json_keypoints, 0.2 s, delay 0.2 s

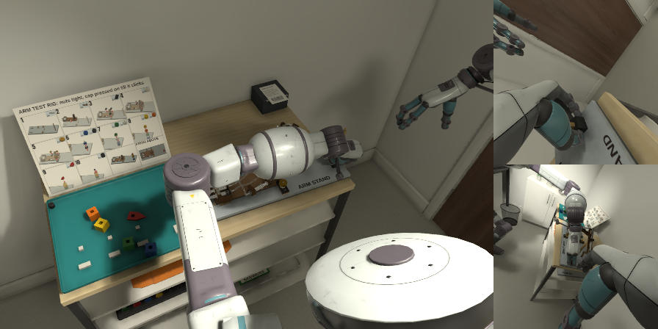R 804 -449 223, 0 1 -100, 9 100 1, 119, tips 21 -14 152, 30 130 154, 6 130 155. L 821 -203 47, 43 12 -89, -29 96 -1, 26, tips 21 -33 153, 33 -80 154, 9 -80 155. Base. Camera -36 240 1015, 66 -9 -75, -10 -99 4
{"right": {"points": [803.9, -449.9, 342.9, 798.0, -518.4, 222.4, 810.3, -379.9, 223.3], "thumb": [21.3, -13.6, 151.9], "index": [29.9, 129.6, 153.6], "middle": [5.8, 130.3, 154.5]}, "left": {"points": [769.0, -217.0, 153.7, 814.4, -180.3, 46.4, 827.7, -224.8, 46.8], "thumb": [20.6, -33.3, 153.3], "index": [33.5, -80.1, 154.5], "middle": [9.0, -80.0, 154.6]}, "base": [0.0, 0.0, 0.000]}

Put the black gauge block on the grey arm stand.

{"right": {"points": [804.4, -450.1, 342.2, 798.4, -518.6, 221.8, 810.8, -380.1, 222.7], "thumb": [21.2, -13.5, 151.9], "index": [30.0, 129.5, 153.6], "middle": [5.7, 130.2, 154.5]}, "left": {"points": [769.4, -218.0, 152.7, 813.8, -178.5, 45.2, 828.7, -228.6, 45.7], "thumb": [21.4, -29.4, 153.3], "index": [33.3, -84.2, 154.1], "middle": [9.0, -83.6, 154.3]}}
